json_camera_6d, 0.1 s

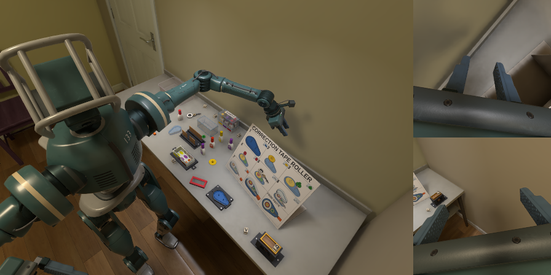R -238 293 367, 90 39 18, -8 56 -82, 110. L 378 -36 1077, 59 63 50, -34 76 -55, 37. Base. Camera 1020, 0 -68 -73
{"right": {"position": [-0.238, 0.293, 0.367], "rotation": [0.423, -0.727, -0.541, -0.083, 0.563, -0.822], "gripper": 0.110}, "left": {"position": [0.378, -0.036, 1.077], "rotation": [0.731, -0.159, -0.663, -0.338, 0.761, -0.554], "gripper": 0.037}, "base": [0.000, 0.000, 0.000]}

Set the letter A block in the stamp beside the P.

{"right": {"position": [-0.238, 0.293, 0.367], "rotation": [0.423, -0.727, -0.540, -0.083, 0.563, -0.822], "gripper": 0.110}, "left": {"position": [0.376, -0.038, 1.131], "rotation": [0.747, -0.198, -0.635, -0.293, 0.759, -0.581], "gripper": 0.037}, "base": [0.000, 0.000, 0.000]}
